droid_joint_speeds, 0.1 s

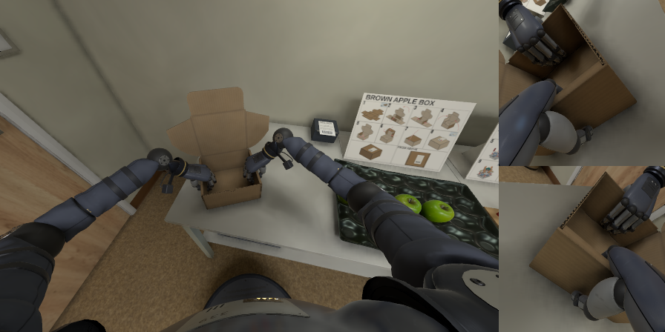R joints 48 25 -52 75 82 -77 -65, 534 -81 26, 2 -1 -100, -15 99 -1, 5, tips 16 38 122, 21 58 124, 5 58 124, -12 57 121, -28 60 109. L joints 49 41 -63 91 86 -60 -48, 510 128 25, 3 1 -100, -12 99 0, 6, tips 16 -36 123, 21 -56 123, 5 -59 124, -12 -63 121, -28 -59 109. Torso joints 661. Camera 118 -9 609, 64 -7 -76, -12 -99 0

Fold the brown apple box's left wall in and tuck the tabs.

[0.00, 0.00, 0.00, 0.00, 0.00, 0.00, 0.00, 1.00, 0.000, 0.000, 0.000, 0.000, 0.000, 0.000, 0.000, 0.000, 0.000, 0.000, 0.000, 0.000, 0.000, 0.000, 0.000, 0.00, 0.00, 0.00, 0.00, 0.00, 0.00, 0.00, 0.99, 0.000, 0.000, 0.000, 0.004, -0.012, 0.001, 0.000, 0.000, 0.000, 0.000, 0.000, 0.000, 0.000, 0.000, 0.000, 0.000]
